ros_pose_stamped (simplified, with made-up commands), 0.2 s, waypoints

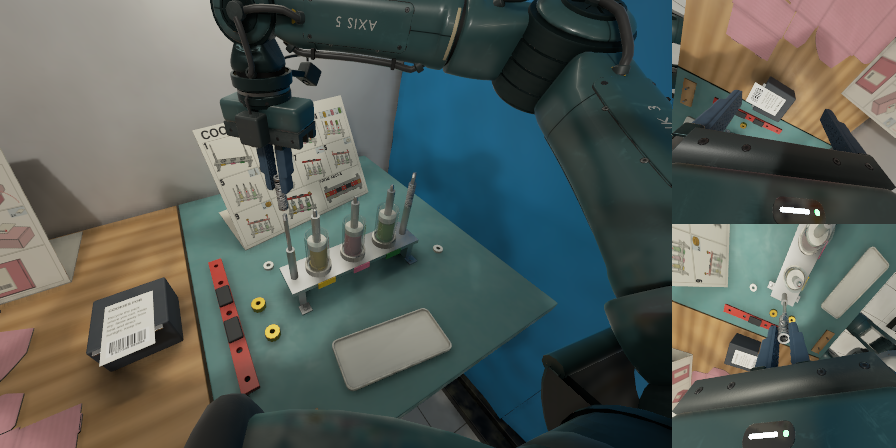R 473 -61 284, 0 0 -100, -67 -75 0, 15. L 431 340 296, 0 0 -100, 88 48 0, 110. Base. Head -19 41. Camera 109 -27 512, 71 -24 -66, -33 -95 0
right_pose: {position: {x: 0.4728, y: -0.0615, z: 0.2845}, orientation: {x: 0.934, y: -0.356, z: 0.002, w: 0.001}}
right_gripper: {position: 0.0149}
left_pose: {position: {x: 0.4315, y: 0.3397, z: 0.2955}, orientation: {x: 0.508, y: 0.861, z: -0.001, w: 0.000}}
left_gripper: {position: 0.1100}
base: {forward: 0.0000, left: 0.0000, turn_left: 0.000}
head: {pan: -0.332, tilt: 0.721}

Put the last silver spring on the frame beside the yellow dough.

right_pose: {position: {x: 0.4719, y: -0.0618, z: 0.2799}, orientation: {x: 0.934, y: -0.356, z: 0.001, w: 0.001}}
right_gripper: {position: 0.0100}
left_pose: {position: {x: 0.4314, y: 0.3397, z: 0.2955}, orientation: {x: 0.508, y: 0.861, z: -0.001, w: 0.000}}
base: {forward: 0.0000, left: -0.0002, turn_left: 0.000}
head: {pan: -0.334, tilt: 0.721}
